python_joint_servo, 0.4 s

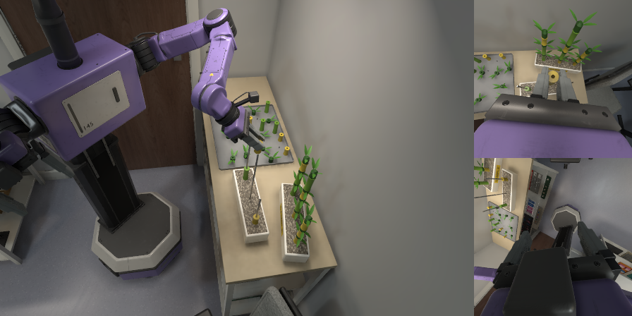R joints 154 68 67 103 -3 -131 101, 402 -292 526, 14 26 -96, -17 -94 -28, 94. L joints 121 37 70 104 -77 -106 -50, 597 195 377, 60 36 -71, 52 -85 0, 20. Torso joints 832. Base. Camera 856 -340 1014, -33 54 -77, 81 59 6
right.servo_j([2.686, 1.188, 1.173, 1.801, -0.051, -2.294, 1.760])
right.gripper.move(0.094)
left.servo_j([2.108, 0.651, 1.227, 1.817, -1.352, -1.859, -0.876])
left.gripper.move(0.020)
torso.move(0.832)
base.move(0.000, 0.000, 0.000)

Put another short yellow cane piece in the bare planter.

right.servo_j([2.687, 1.185, 1.173, 1.797, -0.047, -2.297, 1.761])
left.servo_j([2.098, 0.642, 1.229, 1.801, -1.371, -1.838, -0.896])
left.gripper.move(0.014)
torso.move(0.831)
